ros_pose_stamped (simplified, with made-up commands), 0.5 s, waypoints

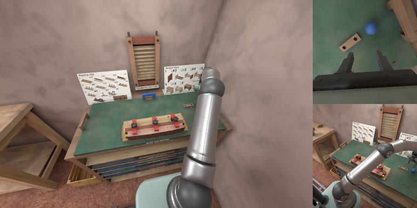R 614 -344 152, 0 0 -100, -52 -85 0, 55. Base. Camera 13 135 719, 71 -14 -69, -19 -98 0
pose: {position: {x: 0.6145, y: -0.3438, z: 0.1521}, orientation: {x: 0.962, y: -0.273, z: -0.002, w: 0.002}}
gripper: {position: 0.0547}
base: {forward: 0.0000, left: 0.0000, turn_left: 0.000}

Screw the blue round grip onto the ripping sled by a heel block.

pose: {position: {x: 0.6432, y: -0.3868, z: 0.1387}, orientation: {x: 1.000, y: -0.009, z: 0.001, w: 0.001}}
